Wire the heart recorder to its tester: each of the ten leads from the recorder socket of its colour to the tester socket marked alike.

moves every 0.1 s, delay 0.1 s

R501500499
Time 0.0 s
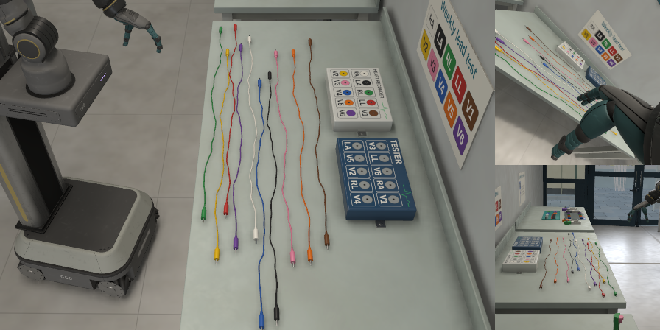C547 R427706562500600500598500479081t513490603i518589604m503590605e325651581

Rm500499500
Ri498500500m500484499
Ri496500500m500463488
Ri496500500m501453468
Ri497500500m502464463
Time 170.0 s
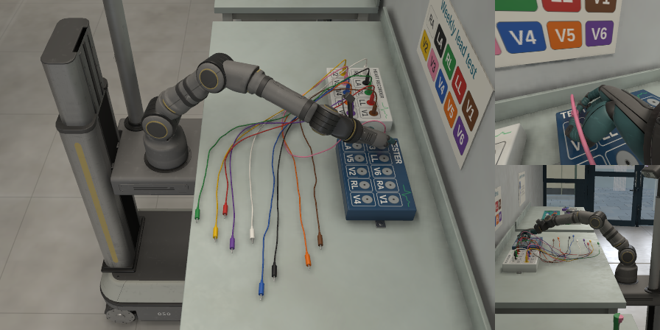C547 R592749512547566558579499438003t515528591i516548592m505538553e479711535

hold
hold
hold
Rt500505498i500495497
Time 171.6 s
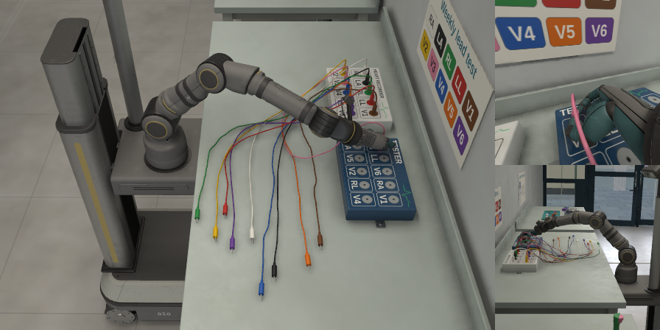C547 R592751512547566558579498438003t516528591i516548591m505538553e479711535

hold
R501502500t501512494
hold
hold
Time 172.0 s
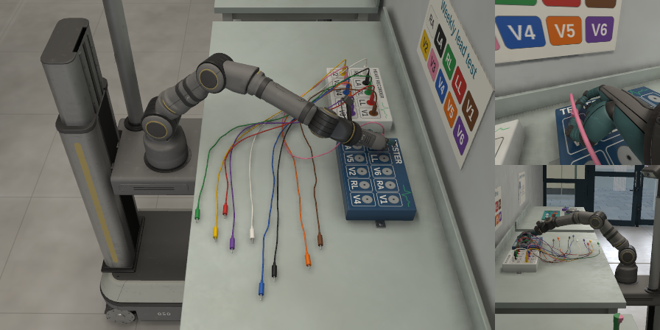C547 R592751512547566558579498438002t515528590i518548591m505538553e479711535

hold
hold
R500500500t501506497i499493496
R500499499t499500500i500499500
Rt500499500i500501500
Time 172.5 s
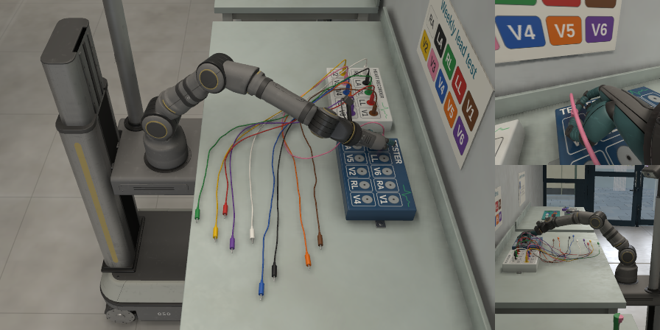C547 R592751512547566558579498438003t515528590i518548591m505538553e479711535

Rt500498500i501502500
R500499500t500498500i500502500
R499498499t500497500i501503500
R496494496t500496500i501504500
R492489491501500500500t500498500i499504500m500499503
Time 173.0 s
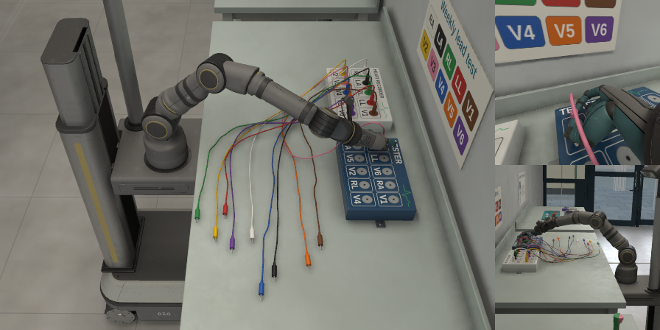C547 R591751512547566558579499438008t515524591i519552592m505538553e479710535

R489484486502500499500i498503500m500498506
R487482484503500499500i497502500m500498506e495496497
R488484485m500500506
R490486488i498501500
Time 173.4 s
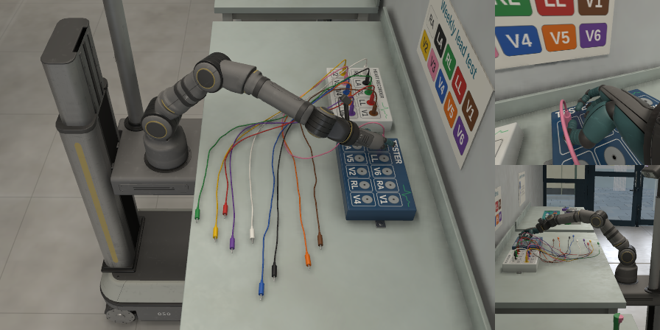C547 R588745507547565560579499438010t515523591i516555592m505536559e477709534

R493490491501500500500i498500500m500500503
R496493494
R498497496501500500500t499500500m500500501
hold
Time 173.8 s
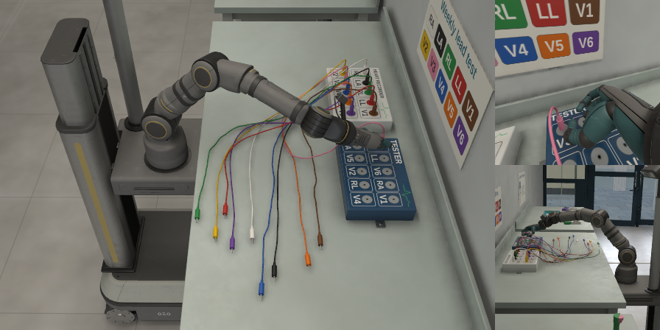C547 R586743505548564560579500438010t515523591i514555592m505536562e476708533

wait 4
R500499500
hold
hold
hold
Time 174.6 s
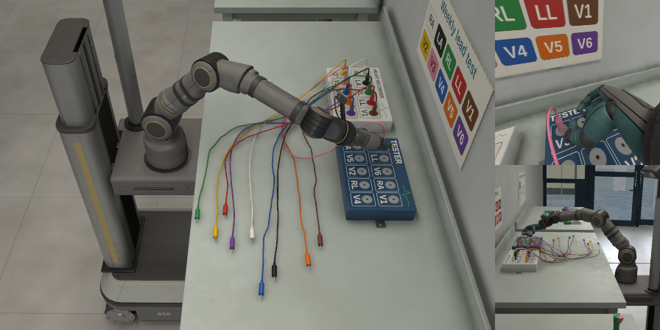C547 R586743505547564561579500438010t514523590i514555592m505536562e476708533

R504502505
R508503510t500503500i500498500
R511505515t501505498i501495498m500500499
R512505516500500499500t500502500i500498500m499500500
R511506514t501505498i501495498m500500499
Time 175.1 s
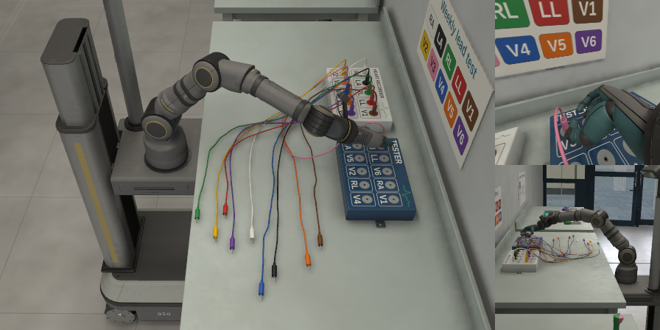C547 R589744509548564561579500438005t515527590i515552591m505536562e477709534

R509506511t501511495i502490495m500500498
R507506508t500499500i500499500m500500501
R506505507t500496502i499504502
hold
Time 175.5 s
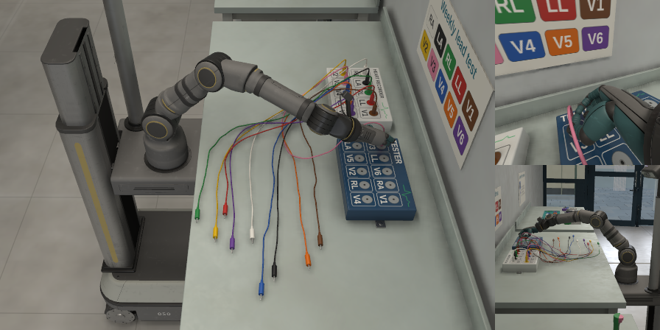C547 R591746512548563561579499438003t515528589i515550591m505536562e478710535

Rt500500502i500501502
Rt500503499i500496499m500500499
R500500499t500502500i500498500m500500499
Rm500501500
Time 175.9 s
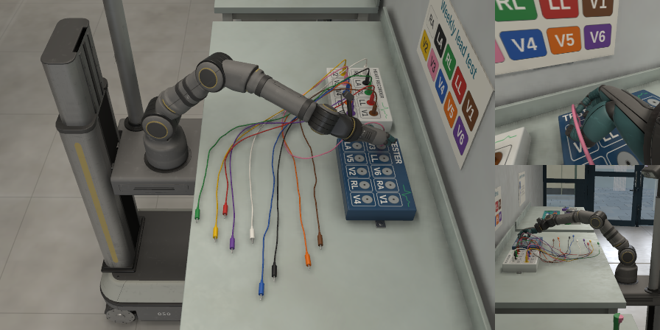C547 R592746512548563561579499438001t515529590i515550591m505537562e479710535

Rm500500501
R500500500
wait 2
R500501500t500501499i500498499
R500503500t501508496i502492496m500500498
R501505500t500502499i500498499m500500499
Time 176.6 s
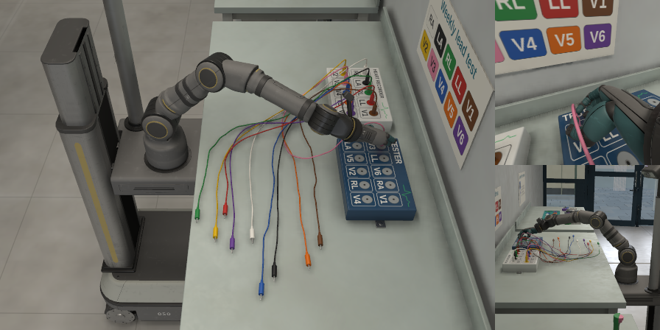C547 R592747512548563561579499438000t515531589i516548590m505536562e479710535

R501506500t501509496i502493496m500500498
R501508501t501515492i502487492m500500497
R501510501t502517490i503485490
R502511501t501516490m500500497
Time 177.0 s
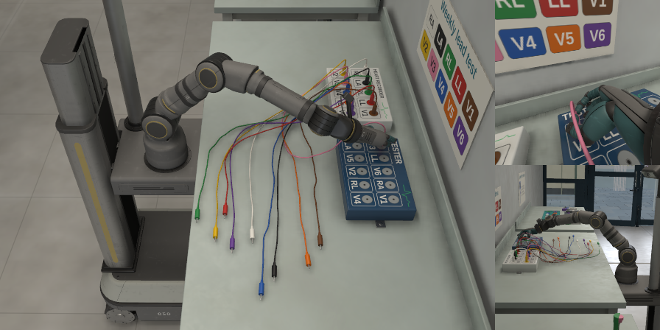C547 R592748512549563561579499438000t516532589i517548590m505536559e479710535

R502512501t500516491i502485491m500500497
R502510501t500515491i503487493
R502510501t499514491i502488494m500500497
Rt499513492
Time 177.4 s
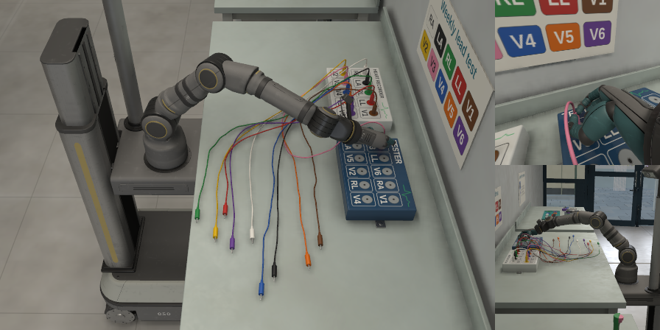C547 R592748512549563561579499438000t517531590i516548590m505536556e479711535

Ri502489495m500500498
Rm500501498
R502509502t499514492i501488494
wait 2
R501504501t499507496i500494497
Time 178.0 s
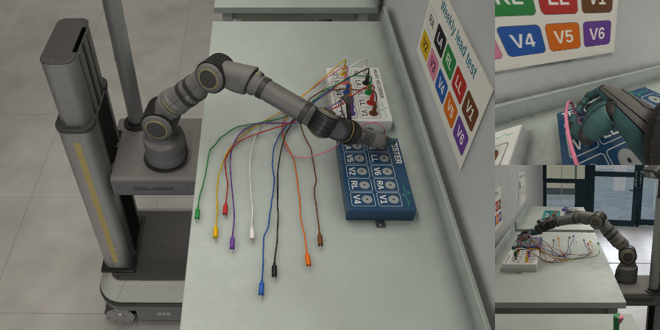C547 R592749512549563560578499438000t518531590i517547589m505537553e479711535

R500499500t499500500i499500500
R500498500t500499500i500501500
Rt500498500i500502500
Rt500497500i500503500
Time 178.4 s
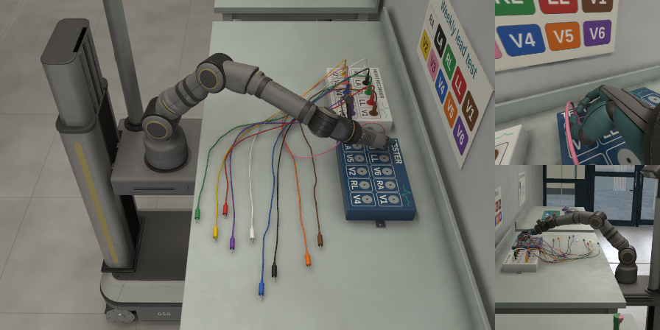C547 R592748512548563561579499438000t518530590i517548589m505537553e479710535

R499497499t500497500i500503500
R495491493t498495500i499504501m500499504
R488483485i499504502m500500505
R481476476498499501500t498496501m500500505
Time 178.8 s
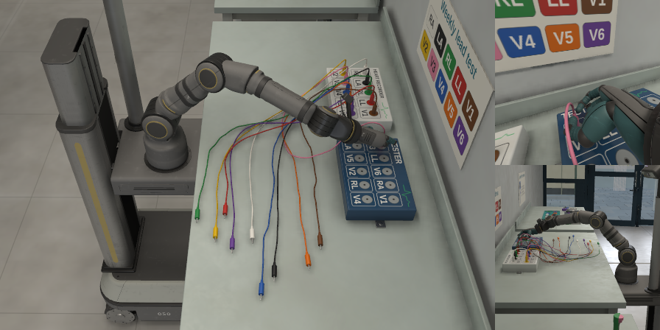C547 R590745510548563561579499438007t516525590i516553591m505537557e478710535

R474472468496499502500t498498501i499502501m500500505
R467474459489497504500m500500504
R461480454483495506500i499501500m500500503
R456488450477492509500m500500502
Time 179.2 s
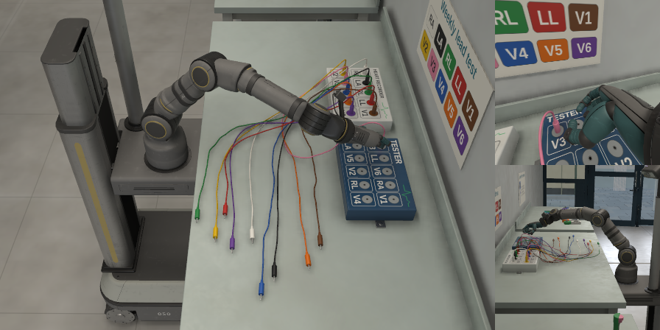C547 R579738497543572554581495441009t515524591i515555591m505537561e474707532

R455495449473491511500
R455498449471491512500
R455500449470491512500
R455500450470491512500
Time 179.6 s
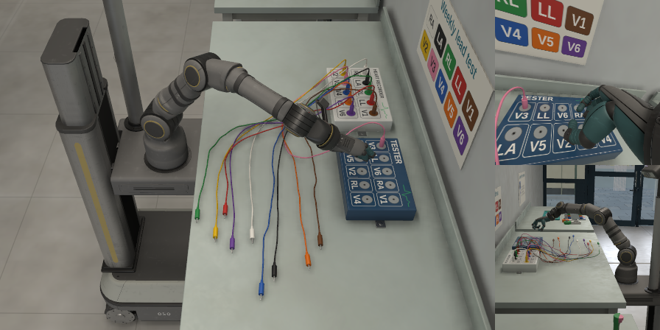C547 R564738480529591531587489453009t515524591i515555591m505537562e471706529

R455501450470490512500
R455500450470490512500
R454502451470490512500
R454502451471491512500
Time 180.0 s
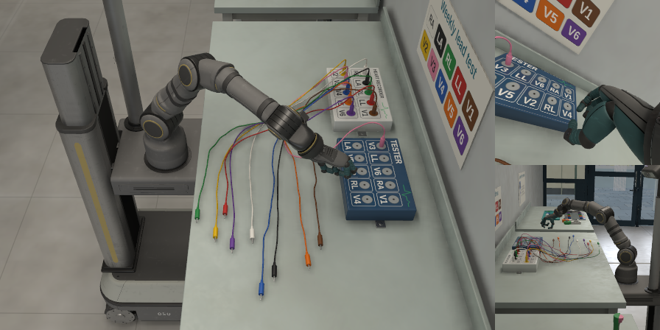C547 R549738462515599501593486467010t515524591i515555591m505537562e467704527

R454502451471491511500
R455502451470491511500
R455503451470491512500e490495500
R455503451470491512500e490495500
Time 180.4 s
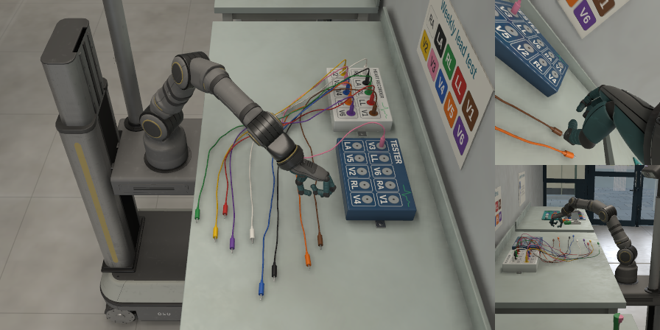C547 R536739448506596474597488479010t514524591i515555591m505537562e463702527

R455504451470491512500
R456508451471491511500
R458515452473491510500
R468527458479493509500
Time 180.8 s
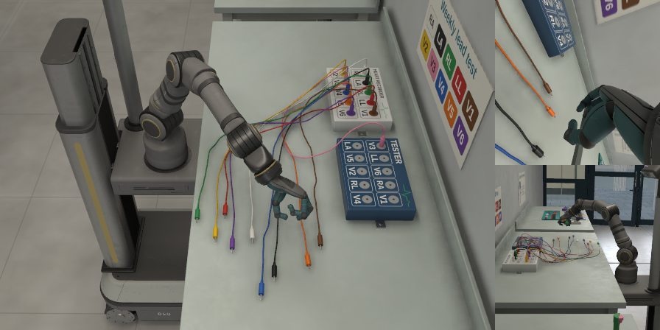C547 R522741431499583445600495492010t514524591i515555591m505537562e460701526

R477535465486496506500
R488536476492498504500
R494531485
R499521492
